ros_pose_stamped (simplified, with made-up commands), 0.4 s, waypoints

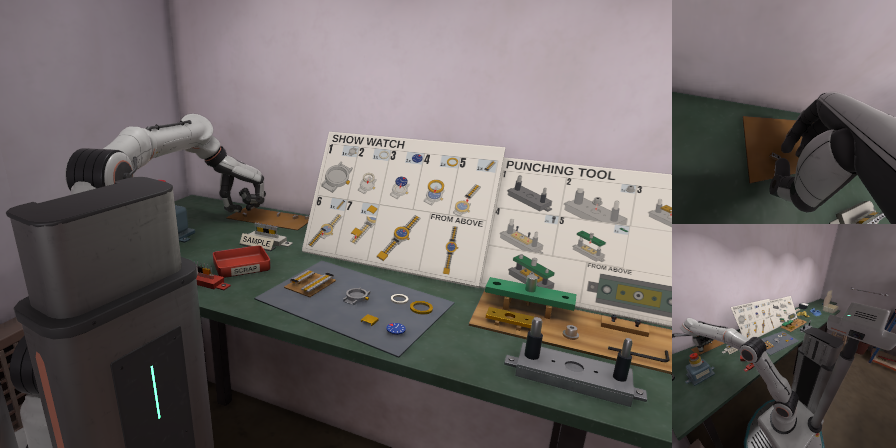R 274 -695 21, 0 -1 -100, -41 -91 1, 2, tips 24 50 155, 25 84 157, 9 62 105, -14 57 94, -30 56 85. Base. Camera -793 345 539, 54 -77 -35, -82 -57 0
pose: {position: {x: 0.2740, y: -0.6952, z: 0.0212}, orientation: {x: 0.978, y: -0.210, z: 0.002, w: 0.003}}
gripper: {position: 0.0016}
thumb: {thumb_x: 0.0241, thumb_y: 0.0498, thumb_z: 0.1549}
index: {index_x: 0.0254, index_y: 0.0838, index_z: 0.1572}
middle: {middle_x: 0.0092, middle_y: 0.0615, middle_z: 0.1050}
ring: {ring_x: -0.0137, ring_y: 0.0570, ring_z: 0.0941}
little: {little_x: -0.0299, little_y: 0.0556, little_z: 0.0848}
base: {forward: 0.0000, left: 0.0000, turn_left: 0.000}

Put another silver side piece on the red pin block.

pose: {position: {x: 0.2771, y: -0.7013, z: 0.0129}, orientation: {x: 0.979, y: -0.202, z: 0.002, w: 0.003}}
gripper: {position: 0.0000}
thumb: {thumb_x: 0.0241, thumb_y: 0.0518, thumb_z: 0.1539}
index: {index_x: 0.0254, index_y: 0.0808, index_z: 0.1562}
middle: {middle_x: 0.0092, middle_y: 0.0617, middle_z: 0.1053}
ring: {ring_x: -0.0137, ring_y: 0.0570, ring_z: 0.0931}
little: {little_x: -0.0299, little_y: 0.0556, little_z: 0.0838}
